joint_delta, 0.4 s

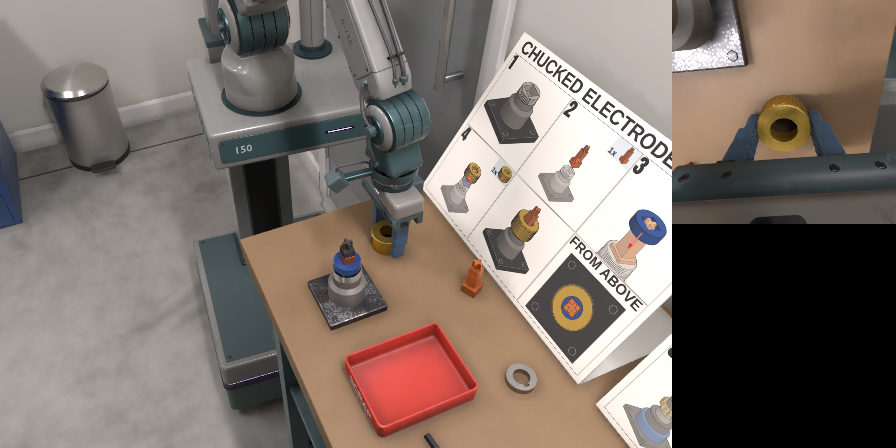R joints -7 30 5 112 -4 38 -80, 519 97 17, 0 1 -100, -100 -9 0, 52. Torso joints 529. Base. Camera 1122 -184 712, -67 22 -71, 31 95 -1

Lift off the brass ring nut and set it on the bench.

R500500500500500500500523 B500500500
